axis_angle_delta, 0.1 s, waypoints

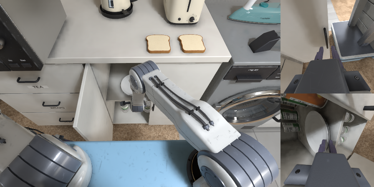R 787 20 35, 70 5 -71, -71 -5 -71, 12. L 445 310 59, -5 -81 -59, -100 5 0, 27. Camera 231 -1 886, 56 -1 -83, -1 -100 0

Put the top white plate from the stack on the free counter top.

right position: 0.1 0.0 -0.1; rotation: -0.47 0.52 0.72 0.9
left position: 0.0 0.0 0.0; rotation: -0.49 -0.85 0.19 0.2
